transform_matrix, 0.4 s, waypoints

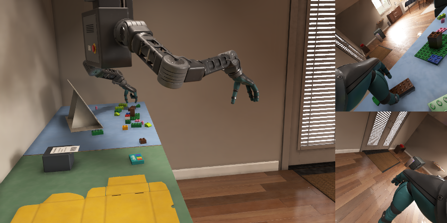R 506 -407 1020, 0 0 -100, 100 0 0, 96, tips 15 -12 123, 21 106 124, 4 106 125, -13 107 122. L 340 675 845, 2 0 -100, -80 61 -1, 32, tips 15 -14 124, 15 -79 125, 6 -44 74, -10 -40 66. Base. Camera -467 -1586 1334, 43 87 -23, 89 -45 -3
right matrix: 0.000 1.000 0.000 0.506 1.000 0.000 -0.002 -0.407 -0.002 0.000 -1.000 1.020; gripper: 0.096; thumb: 0.015 -0.012 0.123; index: 0.021 0.106 0.124; middle: 0.004 0.106 0.125; ring: -0.013 0.107 0.122
left matrix: -0.606 -0.796 0.017 0.340 -0.796 0.606 -0.003 0.675 -0.008 -0.015 -1.000 0.845; gripper: 0.032; thumb: 0.015 -0.014 0.124; index: 0.015 -0.079 0.125; middle: 0.006 -0.044 0.074; ring: -0.010 -0.040 0.066
base: 0.000 0.000 0.000

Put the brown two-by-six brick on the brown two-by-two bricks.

right matrix: 0.000 1.000 0.000 0.506 1.000 0.000 -0.001 -0.407 -0.001 0.000 -1.000 1.020
left matrix: -0.609 -0.793 0.012 0.340 -0.793 0.609 -0.002 0.674 -0.006 -0.011 -1.000 0.823; middle: 0.007 -0.044 0.073
